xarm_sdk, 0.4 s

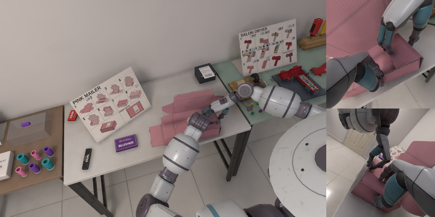R 690 -109 936, 10 25 -96, 15 95 26, 57, tips 22 19 153, 30 96 155, 6 97 155. L 640 21 913, -13 2 -99, -99 4 13, 0, tips 21 -47 153, 30 -63 155, 6 -66 153. Base. Camera -27 309 2029, 63 -12 -77, -31 -94 -11
right.set_servo_cartesian([689.8, -108.9, 935.9, 164.9, 3.6, 170.2])
right.set_gripper_position(407)
right.move_thumb(21.6, 18.9, 153.4)
right.move_index(30.1, 95.9, 154.6)
right.move_middle(5.9, 96.7, 155.0)
left.set_servo_cartesian([639.5, 21.3, 913.1, 172.7, 1.0, -92.6])
left.set_gripper_position(0)
left.move_thumb(20.6, -46.8, 152.9)
left.move_index(30.1, -62.7, 154.5)
left.move_middle(5.5, -66.3, 152.8)
base.move(0.0, 0.0, 0.0)

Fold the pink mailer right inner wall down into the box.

right.set_servo_cartesian([691.1, -108.9, 932.9, 165.0, 3.5, 170.1])
right.set_gripper_position(379)
right.move_thumb(20.7, 22.4, 152.5)
right.move_index(30.4, 95.4, 154.2)
right.move_middle(5.9, 94.8, 154.0)
left.set_servo_cartesian([638.5, 21.5, 901.6, 172.2, 1.2, -92.6])
left.set_gripper_position(1)
left.move_thumb(25.6, -78.3, 139.3)
left.move_index(28.5, -41.3, 144.6)
left.move_middle(6.2, -58.9, 149.6)
base.move(0.1, -0.1, 0.0)
